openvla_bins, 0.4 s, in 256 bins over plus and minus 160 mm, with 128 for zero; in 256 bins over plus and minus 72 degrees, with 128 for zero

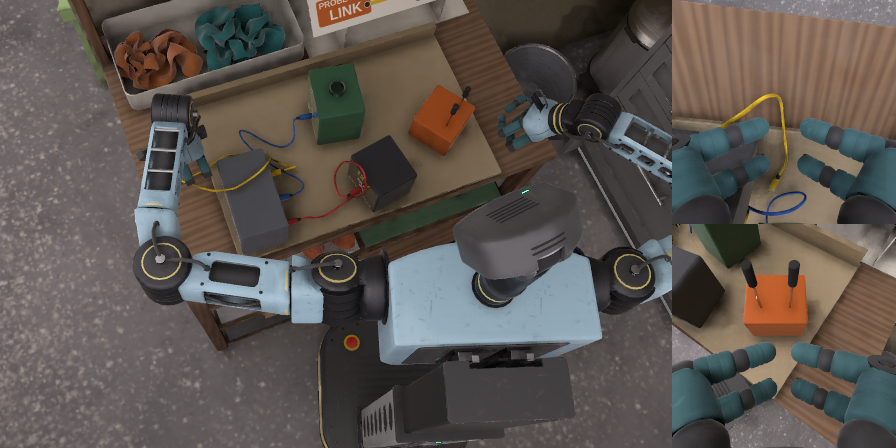R 348 -216 1419, -58 -11 81, 56 -77 30, 11, tips 19 -14 109, 19 13 108, -19 14 109, -19 -14 109. L -307 -129 1435, -6 32 94, -46 -85 26, 23, tips 18 20 109, 19 -19 109, -19 -20 109, -19 20 109. Base. Camera 2285, 7 -33 -94

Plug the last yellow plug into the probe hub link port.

128 128 128 128 128 128 27 128 128 128 128 128 128 128 128 128 128 128 128 126 134 143 128 128 128 53 128 128 128 128 128 128 128 128 128 128 128 128 128 128 128
